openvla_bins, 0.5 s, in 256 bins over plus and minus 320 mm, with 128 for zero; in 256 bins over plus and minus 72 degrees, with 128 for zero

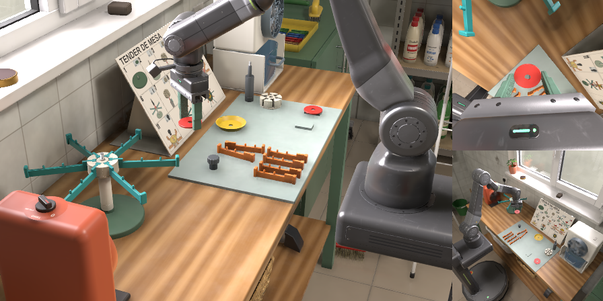R -87 -76 1537, 0 87 49, -51 -42 75, 57. Base. Camera 859, 1 -87 -49

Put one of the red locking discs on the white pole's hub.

86 138 90 128 111 119 109 128 128 128
